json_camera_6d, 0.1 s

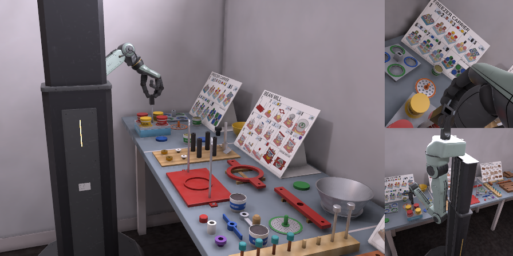R -210 -174 1923, 1 96 29, 94 -10 31, 17, tips 19 37 148, 31 73 150, 8 73 150, -13 51 68. Base. Camera 600, 2 -96 -29
{"arm": {"position": [-0.210, -0.174, 1.923], "rotation": [-0.329, -0.267, 0.906, 0.944, -0.103, 0.313], "gripper": 0.017, "thumb": [0.019, 0.037, 0.148], "index": [0.031, 0.073, 0.150], "middle": [0.008, 0.073, 0.150], "ring": [-0.013, 0.051, 0.068]}, "base": [0.000, 0.000, 0.000]}

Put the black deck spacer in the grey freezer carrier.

{"arm": {"position": [-0.210, -0.169, 1.924], "rotation": [-0.327, -0.269, 0.906, 0.945, -0.103, 0.311], "gripper": 0.002, "thumb": [0.021, 0.048, 0.145], "index": [0.030, 0.066, 0.148], "middle": [0.008, 0.068, 0.148], "ring": [-0.013, 0.050, 0.068]}, "base": [0.000, 0.000, 0.000]}
